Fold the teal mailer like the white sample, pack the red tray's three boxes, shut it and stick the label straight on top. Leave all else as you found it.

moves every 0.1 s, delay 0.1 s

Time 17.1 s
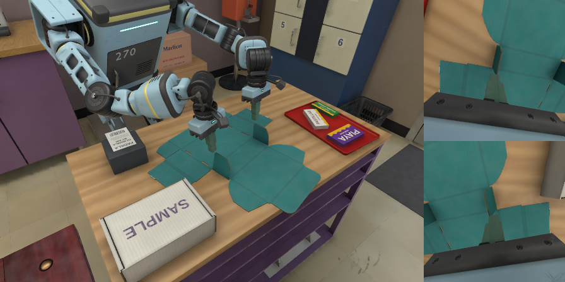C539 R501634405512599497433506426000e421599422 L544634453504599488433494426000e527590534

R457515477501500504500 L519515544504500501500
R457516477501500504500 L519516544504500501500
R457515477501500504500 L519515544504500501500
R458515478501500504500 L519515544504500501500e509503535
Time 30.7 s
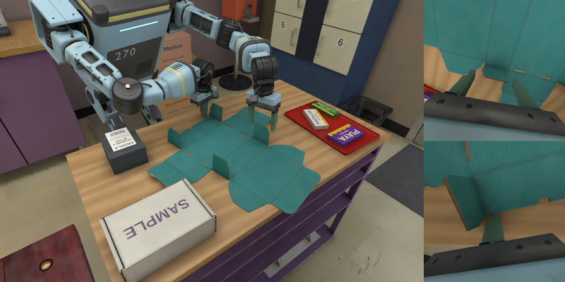C539 R494656487500600499433500426000e434604439 L549637444508599493426510567081e521580521

R502502499 L501512498500500499500
R504501497 L500523498499500499500
R505501496 L499525499499500499500
R504502497 L499520502500500500500
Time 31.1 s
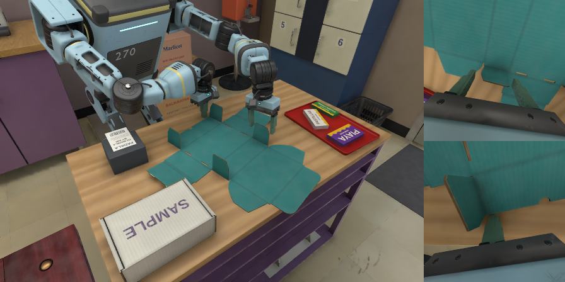C539 R494656487500600500433500426000e434604439 L549642444509599492426512567081e520582520

L496510504502500502500
R502502498 L494503506503500504500
L494495505504500504500
L493491506504500504500
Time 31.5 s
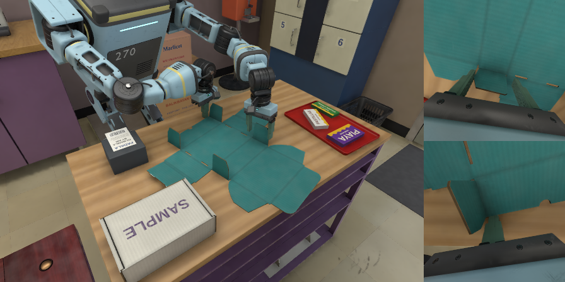C539 R495656487500600500433500426000e435604439 L548647445506600494426509567082e519585520

L491487507505500505500
L490485509505500506500
L486486511504500505500
L483488515504500504500
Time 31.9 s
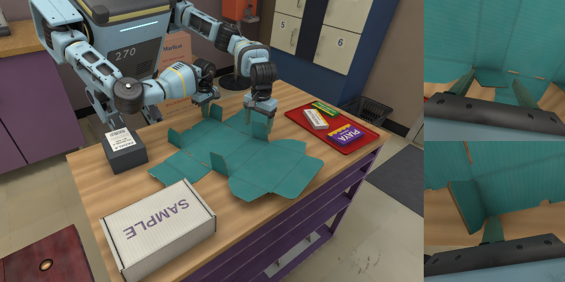C539 R495656487499600500433500425000e435604439 L545641447501600499426501567082e519582520

L482491518503502503500
L482494518502504502500
L483499520502508502500
L484502521502512503500
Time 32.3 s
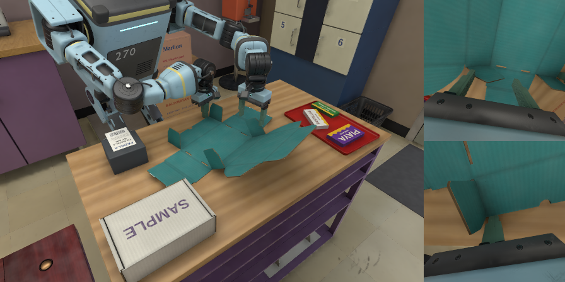C539 R495656487500600500433500425000e435604439 L539635453499600501428499569082e525583528

L484506521501515503500
L484510521501517502500e510506520
L487514519502516502500
L491517515502514502500
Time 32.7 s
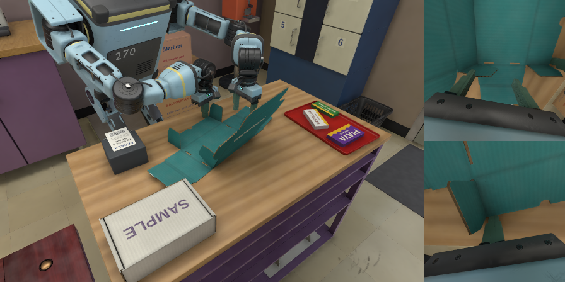C539 R495656487500600500433500425000e435604439 L533635461499600500443499582081e531585537

L495518510502510503500
L497518505502506502500
L499517502503502502500
hold
